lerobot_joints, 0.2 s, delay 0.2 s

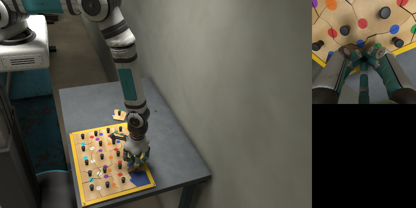R joints 38 71 95 0 14 -45, 443 -294 878, 0 0 -100, 99 13 0, 10, tips 0 -13 146, 12 -4 146, 7 11 145, -8 11 146, -13 -4 145. Torso joints 966. Base. Camera 219 -977 1751, 31 73 -62, 94 -32 9
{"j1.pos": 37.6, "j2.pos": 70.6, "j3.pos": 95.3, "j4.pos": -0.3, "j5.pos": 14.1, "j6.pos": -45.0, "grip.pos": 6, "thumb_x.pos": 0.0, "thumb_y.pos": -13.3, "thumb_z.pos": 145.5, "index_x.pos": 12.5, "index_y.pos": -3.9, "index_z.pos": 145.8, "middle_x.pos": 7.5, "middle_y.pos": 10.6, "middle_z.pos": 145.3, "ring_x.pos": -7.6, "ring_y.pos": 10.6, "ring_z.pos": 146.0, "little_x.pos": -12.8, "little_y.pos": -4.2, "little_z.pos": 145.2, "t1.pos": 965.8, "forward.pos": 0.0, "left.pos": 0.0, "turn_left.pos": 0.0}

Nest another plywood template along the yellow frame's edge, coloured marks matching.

{"j1.pos": 37.5, "j2.pos": 70.9, "j3.pos": 95.3, "j4.pos": -0.3, "j5.pos": 13.9, "j6.pos": -44.9, "grip.pos": 0, "thumb_x.pos": 0.0, "thumb_y.pos": -8.3, "thumb_z.pos": 142.5, "index_x.pos": 5.5, "index_y.pos": -1.9, "index_z.pos": 141.7, "middle_x.pos": 3.5, "middle_y.pos": 5.6, "middle_z.pos": 141.4, "ring_x.pos": -2.6, "ring_y.pos": 4.6, "ring_z.pos": 142.0, "little_x.pos": -6.8, "little_y.pos": -2.2, "little_z.pos": 141.2, "t1.pos": 965.8, "forward.pos": 0.0, "left.pos": 0.0, "turn_left.pos": 0.0}
